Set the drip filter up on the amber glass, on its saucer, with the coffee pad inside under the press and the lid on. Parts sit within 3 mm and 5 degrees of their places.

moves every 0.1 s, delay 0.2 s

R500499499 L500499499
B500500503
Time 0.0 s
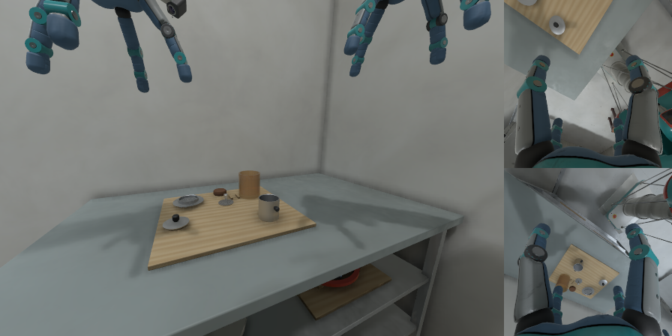C512 R549472316500600500402500479126t500427623i572500623m500572623r428500623e612431284 L460481305500600500597500522126t500573623i573500623m500427623r427500623e399440267 E488512

B500500511
B500500523
B500501535
R499498499 B500502544
L499499499 B500503553
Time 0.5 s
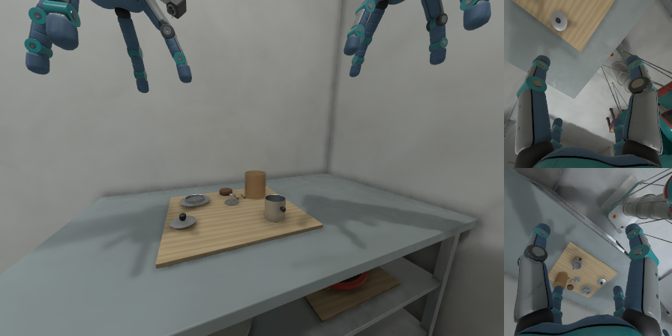C512 R549472316500600500402500479126t500427623i572500623m500572623r428500623e613431282 L460481304500600500597500522126t500573623i573500623m500427623r427500623e400440268 E488512

B500504561
R499499500 B500506567
L500498500 B500508571
B500511574
B500513576
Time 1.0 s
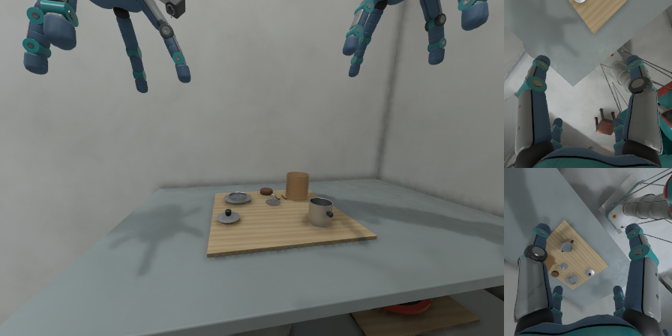C512 R549472316500600500402500479126t500427623i572500623m500572623r428500623e612431284 L460481304500600500597500522126t500573623i573500623m500427623r427500623e399440267 E488512

R499499500 B500515575
B500518573
L500499499 B501521571
B502523567
B503525560
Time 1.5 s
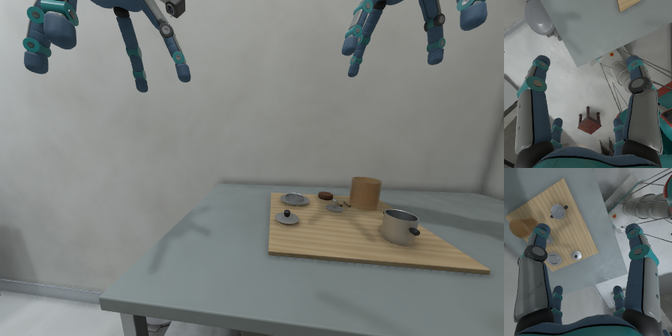C512 R549472316500600500402500479126t500427623i572500623m500572623r428500623e613431281 L460481304500600500597500522126t500573623i573500623m500427623r427500623e400440270 E488512

B504527551
B505529539
L500499501 B504531525
R501499499 B503533514
R503498497 B503533511
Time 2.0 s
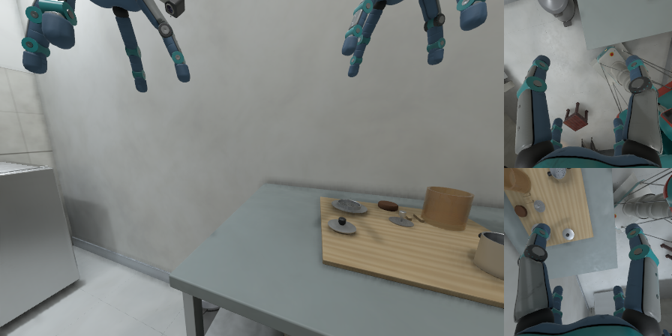C512 R549472316500600500402500479126t500427623i572500623m500572623r428500623e612431283 L459481304500600500597500522126t500573623i573500623m500427623r427500623e400440268 E488512

L501498497
hold
R501499499
hold
hold
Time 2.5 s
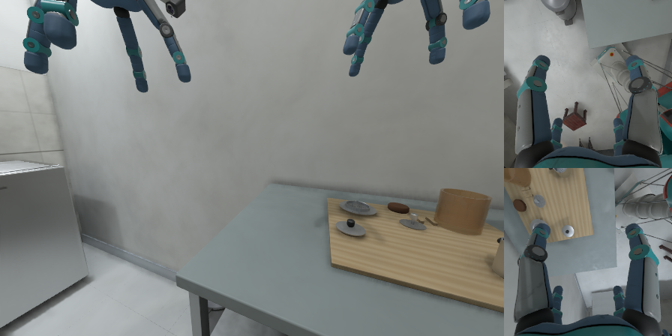C512 R549472316500600500402500479126t500427623i572500623m500572623r428500623e612431284 L460481304500600500597500522126t500573623i573500623m500427623r427500623e399440267 E488512

hold
hold
B500500500 E498500
E483501
E454502
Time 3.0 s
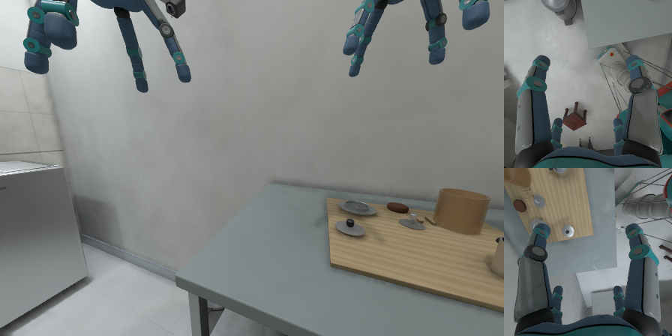C512 R549472316500600500402500479126t500427623i572500623m500572623r428500623e612431284 L460481304500600500597500522126t500573623i573500623m500427623r427500623e399440267 E488512

E420503
E391504
E376504
E375504
E392504
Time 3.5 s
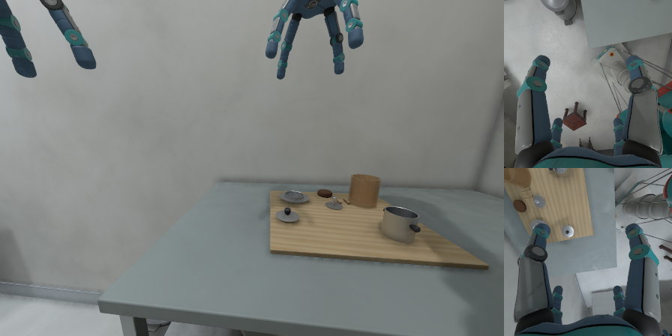C513 R522472327500600500412500453126t500427623i572500623m500572623r428500623e592431313 L440481290500600500587500549126t500573623i573500623m500427623r427500623e392440238 E472512

E422503
hold
hold
hold
hold
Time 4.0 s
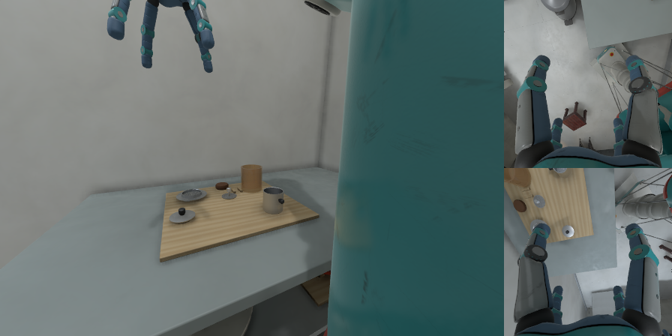C514 R468471324500600500449500414126t500427623i572500623m500572623r428500623e535430348 L416480251500600500550500587126t500573623i573500623m500427623r427500623e402439181 E441513

hold
hold
hold
R498506506t500507500i493500500m500493500r507500500
R495514513t500512500i488500500m500488500r512500500
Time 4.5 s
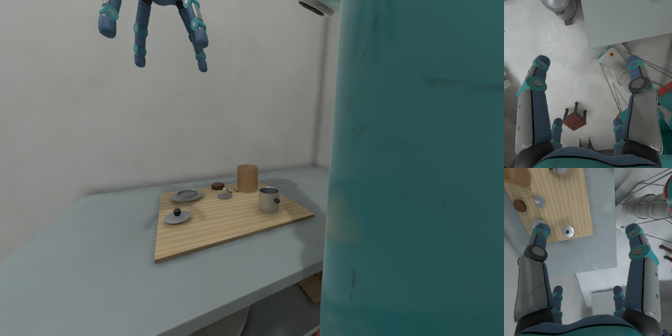C514 R467471324500600500450500413126t500427623i572500623m500572623r428500623e533430349 L416480250500600500549500587126t500573623i573500623m500427623r427500623e403439180 E440514

R492523521t500511500i489500500m500489500r511500500
R490529526t500509499i490500499m500490499r510500499
R489534530t500506500i490500500m500490500r510500500
R488536532t500505500i489500500m500489500r511500500
R487536533t500505500i488500500m500488500r512500500
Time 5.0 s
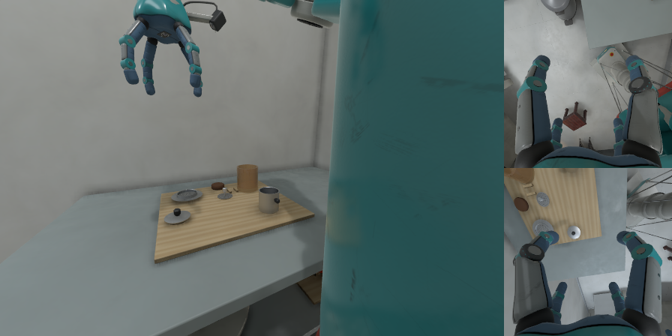C514 R463481332500600500450500413106t500440623i560500624m500560624r440500624e532435351 L416480250500600500549500587126t500573623i573500623m500427623r427500623e403439180 E440514

R487536533t500506500i496500500m500496500r504500500
R487537532t500508500i496500500m500496500r504500500
R487537532t500508500i497500500m500497500r503500500e488514504
R487537532t500501500i492500499m500492499r508500499
R487536531500500501500t500512499i474500495m500474495r526500495
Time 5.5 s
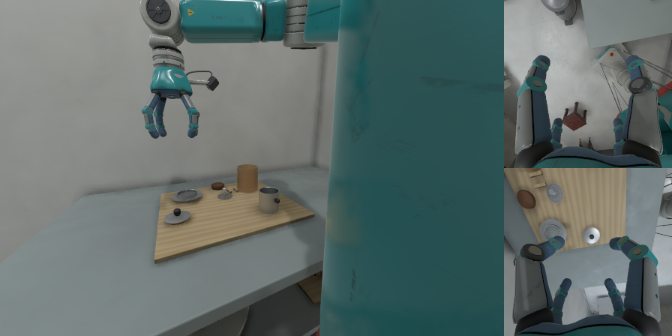C514 R456504352500600500450500413084t500450623i548500623m500548623r452500623e528444355 L416480250500600500549500587126t500573623i573500623m500427623r427500623e403439180 E440514

R487537532t500503500i499500500m500499500r501500500
R488536532t500514498i487500498m500487498r513500498
R489535529t500497500i512500502m500512502r488500502
R490533526
R491529521i511500501m500511501r489500501
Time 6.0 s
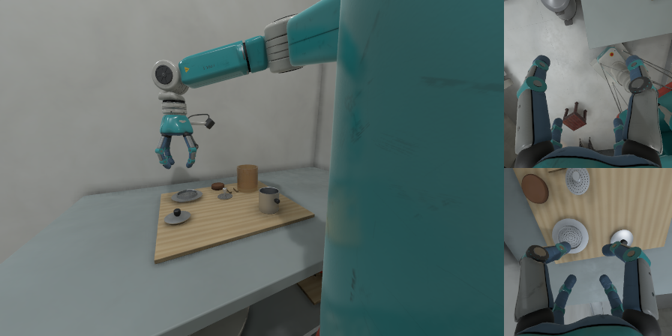C514 R449525370500600500450500413059t500462623i534500622m500534622r466500622e519455357 L416480250500600500549500587126t500573623i573500623m500427623r427500623e403439180 E440514

R493525516
R496520509
R499515504
R501507501
hold
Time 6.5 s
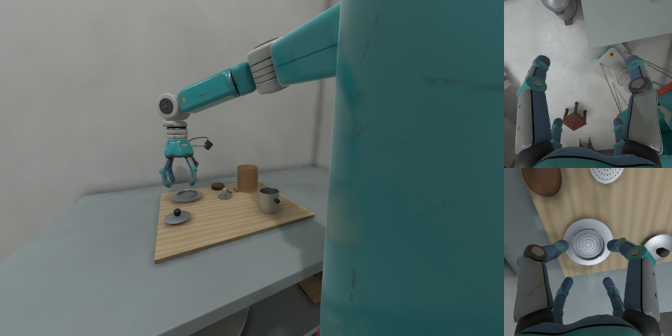C514 R445540379500600500450500413075t500456623i544500623m500544623r456500623e510466356 L416480250500600500549500587126t500573623i573500623m500427623r427500623e403439180 E440514

hold
hold
hold
R500497499
R501496499
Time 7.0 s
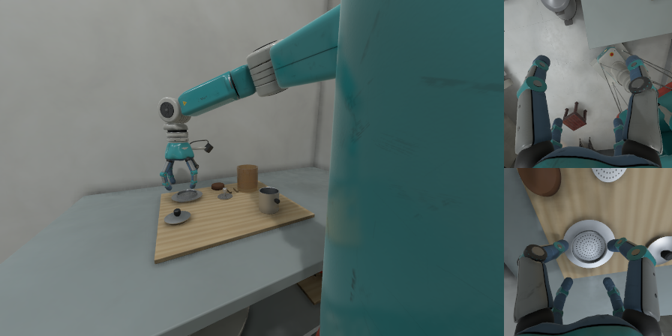C514 R445541380500600500450500413075t500456623i544500623m500544623r456500623e510467356 L416480250500600500549500587126t500573623i573500623m500427623r427500623e403439180 E440514

R501497499
hold
hold
R506507501t500502500i497500500m500497500r503500500
R511515502t500506499i491500499m500491499r509500499
